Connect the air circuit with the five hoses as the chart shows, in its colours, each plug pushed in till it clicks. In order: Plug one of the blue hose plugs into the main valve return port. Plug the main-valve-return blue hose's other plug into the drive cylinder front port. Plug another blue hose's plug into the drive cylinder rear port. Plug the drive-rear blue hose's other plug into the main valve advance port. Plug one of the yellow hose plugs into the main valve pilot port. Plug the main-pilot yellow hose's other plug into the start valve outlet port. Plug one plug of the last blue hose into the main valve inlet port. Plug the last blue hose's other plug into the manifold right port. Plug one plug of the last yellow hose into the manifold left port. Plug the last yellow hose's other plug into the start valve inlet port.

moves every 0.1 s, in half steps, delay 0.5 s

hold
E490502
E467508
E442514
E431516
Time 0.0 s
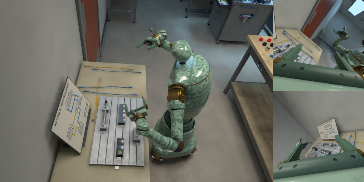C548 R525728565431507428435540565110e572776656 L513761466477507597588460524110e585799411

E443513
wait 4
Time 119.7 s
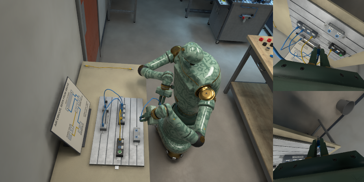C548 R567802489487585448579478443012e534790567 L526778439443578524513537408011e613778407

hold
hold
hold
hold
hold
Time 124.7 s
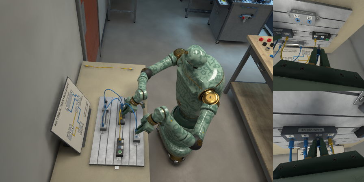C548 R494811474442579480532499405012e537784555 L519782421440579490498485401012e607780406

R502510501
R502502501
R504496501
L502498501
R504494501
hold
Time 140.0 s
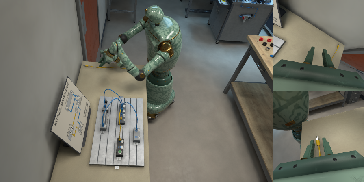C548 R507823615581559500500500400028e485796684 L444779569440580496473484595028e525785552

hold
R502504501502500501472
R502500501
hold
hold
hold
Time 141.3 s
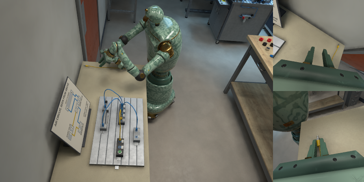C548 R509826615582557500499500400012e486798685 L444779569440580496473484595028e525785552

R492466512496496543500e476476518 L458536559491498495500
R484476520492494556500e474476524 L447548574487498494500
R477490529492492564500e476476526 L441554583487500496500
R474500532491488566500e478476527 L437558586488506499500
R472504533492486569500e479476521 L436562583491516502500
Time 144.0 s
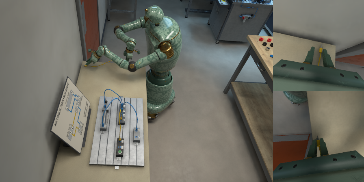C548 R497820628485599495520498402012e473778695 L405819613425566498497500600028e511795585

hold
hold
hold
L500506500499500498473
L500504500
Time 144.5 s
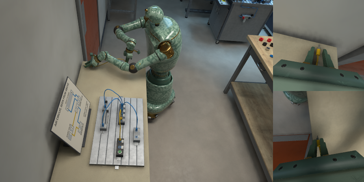C548 R497820628485599495520498402012e473778695 L402826616418557498497500600027e513798587

hold
L501504496
hold
hold
hold
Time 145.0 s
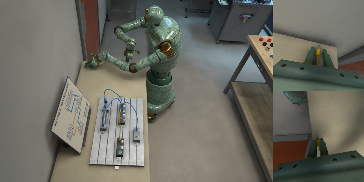C548 R497820628485599495519498402012e473778695 L402826617418557498497500600012e512798588

hold
R498496499498498501500 L501482496501498488500
R494494498497498503500 L502460492507494477500
R490490497494498505500 L504442487524482476500
R488486497492496506500 L511438476543468481500
R485484494488494507500 L513444468554458487500
R483482493488492507500 L513450464557452490500
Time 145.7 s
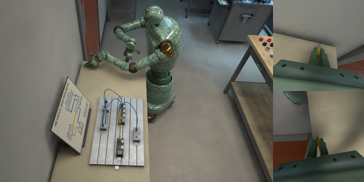C548 R497820628484599495520498402012e473778695 L402825616420560497496500600012e512797588

R481480492487492509500 L513454464555450489500
R478476491484492512500 L513454464555450489500
R474474490482490513500 L513454464553450488500
R472472490482488513500e506530523 L513454464553448488500
R472470490481490515500 L514454465551446488500
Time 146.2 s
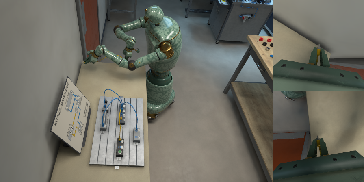C548 R493816627480597486525491404012e472780698 L404811609430572502466464587012e509791587

R472470490481490515500 L514452465552446486500
R472470490480490517500 L513454464550446485500
R471470492480490517500 L513454464551446484500
R474470490481490515500 L514454465549446483500
R476470491483490516500 L514452465549444483500
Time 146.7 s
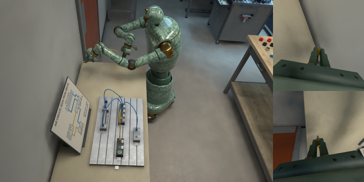C548 R486809624471590468535479409012e473785704 L407798599436576509430437534012e508787585

R478474491485492514500e509526513 L513454464547444480500
R479476492486494513500 L513454464547444480500
R483480493486494511500 L514452465545444480500
R485482496488494511500 L514452465544444479500
R488484497491496510500 L513456468539448480500
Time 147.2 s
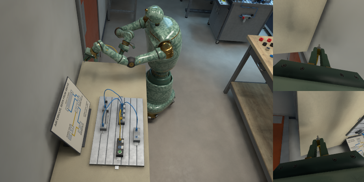C548 R478801622463578450547470417012e475792709 L411786590442580515421449466012e505779585

R492488498494498507500 L512464472535454481500
R495492496495498503500 L508474479525466486500
R496494499497498503500 L506482487515480492500
hold
L502496499502498501500
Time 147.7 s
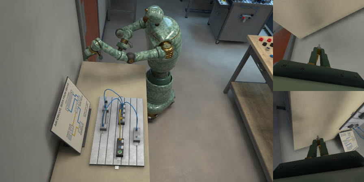C548 R473796620458568440555467423012e476796712 L414774580448582522446487417012e504766583

hold
hold
hold
hold
R500498500
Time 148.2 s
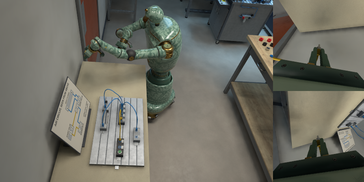C548 R472795620457566438557466425012e476796713 L415770577450583524461503408012e504760582

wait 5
B500501500
B500505500
R502498501 L502498501 B500511500
B499516500
B499521501
L502496501 B499526501
B498530500
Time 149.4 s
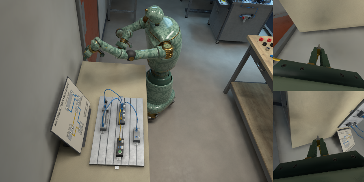C548 R472795619457566438557466425012e477796712 L415770577450583524461502408012e504761581

B498535501
L502498501 B498540501
B498544501
B498547501
B498551501
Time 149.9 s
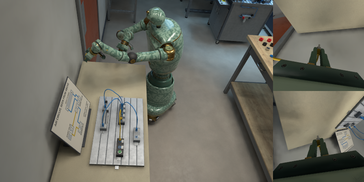C548 R476795609457566438557466425012e480796700 L419770566450583524461502408012e508760569

B497554502
B497558501
B497561501
B497563502
B497565502
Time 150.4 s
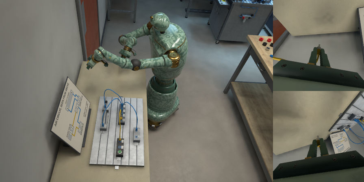C548 R483795587457566438557466425012e488796677 L427770544449583524461502408012e516760546

B497565502
B497567501
B497568501
B497569502
B497567502
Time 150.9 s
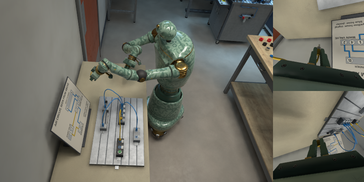C548 R494795555458566438557466425012e499796645 L438770512449583523462502408012e528760514

B497567501
B496567502
B496566502
B497564501
B497561501
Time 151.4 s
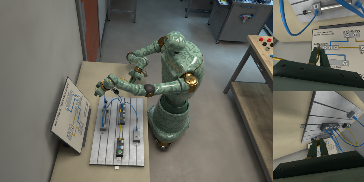C548 R507795520458566437558466426012e511796610 L451770476449583523462503407012e541760479

B497559502
B498558502
B498554501
B497550501
B498547501
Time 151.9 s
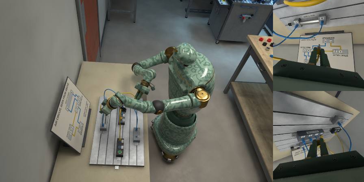C548 R520795486458566437558466426012e523796576 L464770442449583523463503407012e553760446

B498543501
B498539501
B498534501
B499529501
B499525501
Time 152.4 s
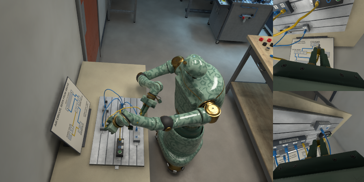C548 R530795458459566437559466426012e533796549 L475770414449583523463503407012e564760418

B499520500
B499515500
B500509500
B500504500
hold
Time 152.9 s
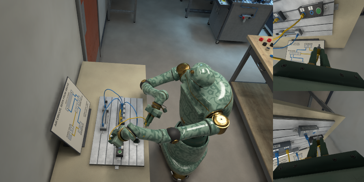C548 R537795440459566437559466427012e539796532 L482770395449583522463502407012e570760401

hold
hold
hold
hold
hold
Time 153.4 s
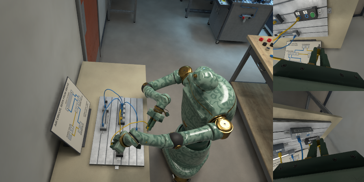C548 R539795434459566437559466427012e540796528 L483770390449583522463503407012e572760397

hold
R501494504501500503500 L509516511501510504500
R499490510505500504500 L520536523501522509500
R499488516507500504500 L532558536501532511500
R497484522508500507500 L545570548501536511500
R496480524512500508500 L554574560499528502500
R496480526512500508500 L555570562500516494500
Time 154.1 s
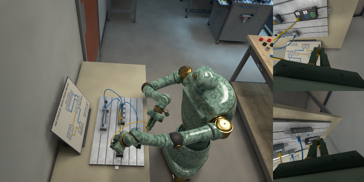C548 R539794435459566437559467426012e540796528 L484771391448582524461502408012e572763397

R497482522510500508500 L536570545501508496500
R498484518508500507500 L512572527504504501500
R498488512507500504500 L499562515505502504500
R499494510506500502500 L498544508
R500496506 L499520504501500503500
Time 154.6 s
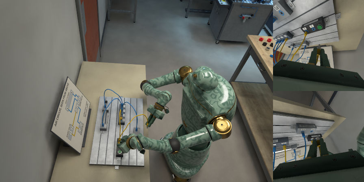C548 R538790440455568443561477424012e537789529 L496789404451580535440499420012e576790404

hold
hold
hold
hold
hold
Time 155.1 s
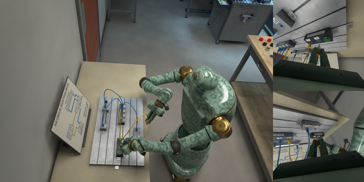C548 R537788444452570447562484423012e535784530 L496803408451578538439500421012e581800407

R503500499
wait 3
L495510509500502500500
L488522517500504500500
L489526515
L493524508497502501500
L499522504
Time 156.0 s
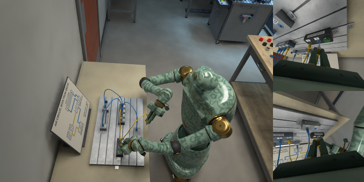C548 R537788444452570447562484423012e535784530 L496803408450578538439500421012e581800407

L501518503
L502512501
L503508499501500498500
hold
hold
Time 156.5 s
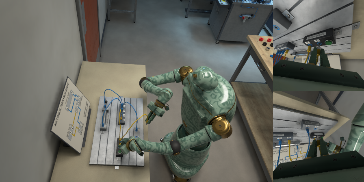C548 R537788444452570447562484423012e535784530 L494809410451578539437499422012e582802407

L502516501
L502524501
L502528501
L502532501
L502532501
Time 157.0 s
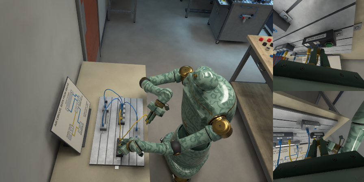C548 R537788444452570447562483423012e535785530 L494810411450577539437499422012e582802407

hold
hold
L502516501
L502508501
L502502501
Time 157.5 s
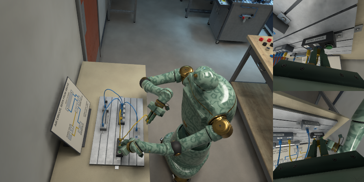C548 R538788444452570447562484423012e535785530 L494812411449576540437499422012e583804407

L504496501
L504494501
hold
hold
L504494501500502500516
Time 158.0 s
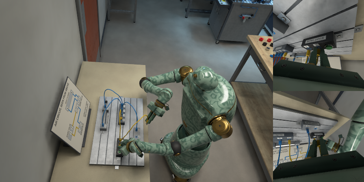C548 R537788444452570447562483423012e535785530 L494812411451577539437499422012e583803407

hold
hold
hold
R497502497499502502500 L506488494
R489506488499506502500 L517468487
R480512479499514502500 L525446475492502504500e495492496
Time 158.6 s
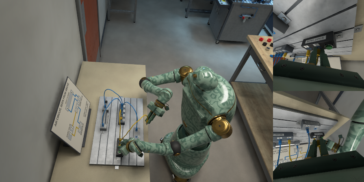C548 R537788444452570447562484423012e535784530 L494812411451578539437499423028e583803407

R468518469499522504500 L532432460480510510500e495490488
R461516464501528503500 L533432450462518519500e501492477
R458510461509534499500 L529440442448526525500e508496469
R463500465518538491500 L526446441438532528500e512500464
R471490474523536487500 L522450438432534526500e513500460
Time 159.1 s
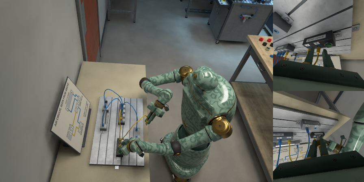C548 R535789442450569448559484421012e535785527 L497807409451578539437498423028e582802407

R478494484523530487500e502426444 L522450438432532522500
R484516493518522491500e503450465 L523448442431530519500
R487534496509514497500 L522450444432528516500
R490542497504504501500 L521452448437526511500
R494540498 L517462459449520509500
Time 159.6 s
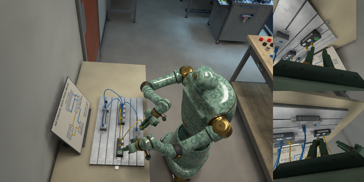C548 R525792432441575472533491406012e537777510 L504791394440579516427455448028e584801398

R496530501499500504500 L512474475467512506500
R497518501 L507486485480506502500
hold
L501498498
L502498501
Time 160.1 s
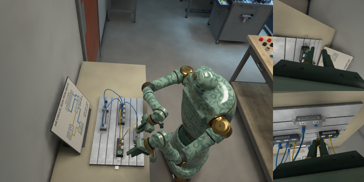C548 R521799430442580489519501402012e538774505 L510778379429569487430429505028e589800386

L502498501
R506506502499500497500
R511520504500502494500
R512528502500502494500
R508526501499500496500
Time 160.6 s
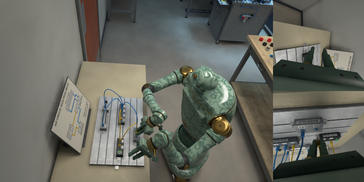C548 R520802430441580489519500402012e539776506 L511775376428566481431430517028e590799383

R506522502
R503518503
R502512501
hold
hold
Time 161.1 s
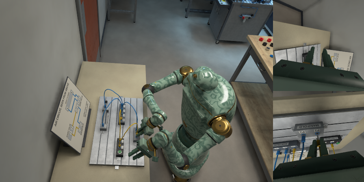C548 R522808430444582489518499402012e539779506 L511775376428566481431430517028e590799383

hold
hold
R502502501
R502492501
R500490500
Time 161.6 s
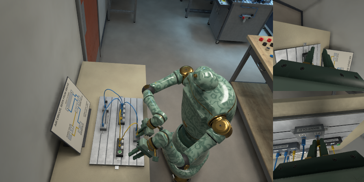C548 R522809431443581488518499402012e539780507 L511775377428566481431430517028e590799383

R496492501
R497502501
R499510502
R500514500
R500512500
R502510501
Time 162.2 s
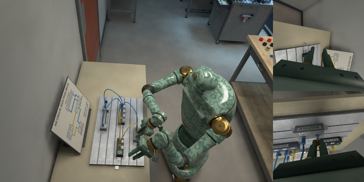C548 R522808431444582489518499402012e539779506 L511775376428566481431430517028e590799383

R502508501501500498500
hold
R502504501
R502506501
R502512501
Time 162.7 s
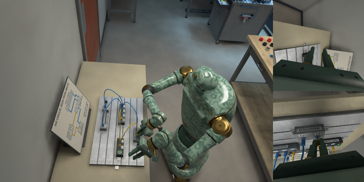C548 R522810431443581489518499402012e539780507 L511775377428566481431430517028e590799383

R502522501
R502528501
R502532501
R502526501
hold
hold
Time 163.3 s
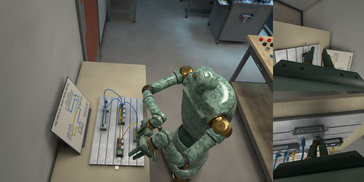C548 R522811431443581489518499402012e539781507 L511775377428566481431430517028e590799383

R502516501
R502508501
R502502501
R504496501
R504494501
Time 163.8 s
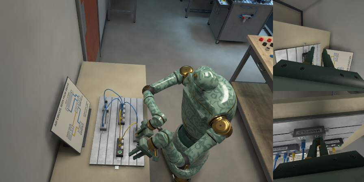C548 R522812431442580488518499402012e540782507 L511775377428566481431430517028e590799383

hold
hold
R504494499500500500516
hold
hold
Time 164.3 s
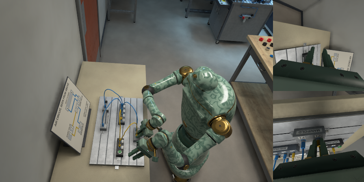C548 R522812431444582489518499402012e539781507 L511775376428566481431430517028e590799383

hold
R504490501
R513474504
R525454506
R534436507
R540420507e487406494
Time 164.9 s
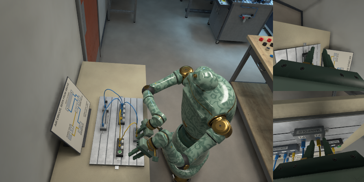C548 R522811430444582489518499402028e539781507 L511775376428566481431430517028e590799383

R544410508e490372497
R546402509e502358501
R547398509e514366502
R546400509498502499500e522384503
R544408508e529390507
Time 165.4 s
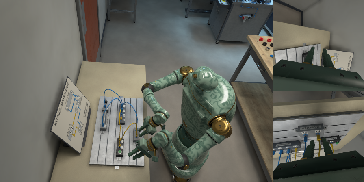C548 R528800432444582488518499402028e537768506 L511775376428566481431430517028e590799383

R535424507e531410508
R526444504e525442502
R516468503
hold
hold
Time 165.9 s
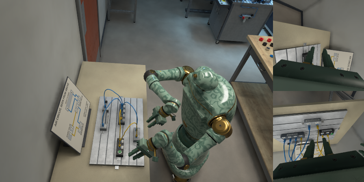C548 R540774434443581488518498402028e541734506 L511775376428566481431430517028e590799383

hold
hold
hold
hold
hold
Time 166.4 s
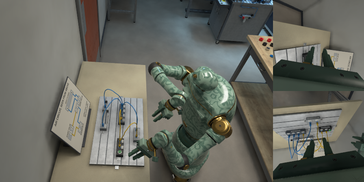C548 R545765435444582488518498402028e544726507 L511775376428566481431430517028e590799383

hold
hold
hold
hold
hold
